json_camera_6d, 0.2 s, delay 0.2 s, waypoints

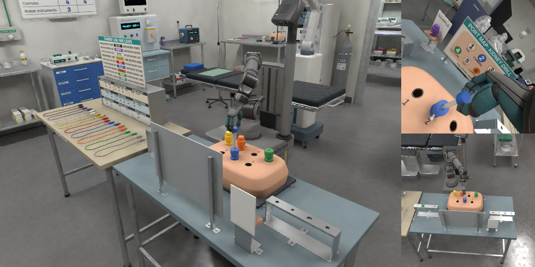R 146 -20 1262, 4 91 40, -74 29 -60, 23, tips 11 20 104, 20 55 105, 5 55 106. Base. Camera 757, -4 -91 -40
{"arm": {"position": [0.146, -0.020, 1.262], "rotation": [0.669, 0.278, -0.690, -0.743, 0.293, -0.602], "gripper": 0.023, "thumb": [0.011, 0.020, 0.104], "index": [0.020, 0.055, 0.105], "middle": [0.005, 0.055, 0.106]}, "base": [0.000, 0.000, 0.000]}

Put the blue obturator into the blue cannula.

{"arm": {"position": [0.150, 0.055, 1.296], "rotation": [0.669, 0.279, -0.689, -0.743, 0.285, -0.606], "gripper": 0.008, "thumb": [0.014, 0.037, 0.101], "index": [0.019, 0.048, 0.103], "middle": [0.005, 0.047, 0.103]}, "base": [0.000, -0.001, 0.000]}
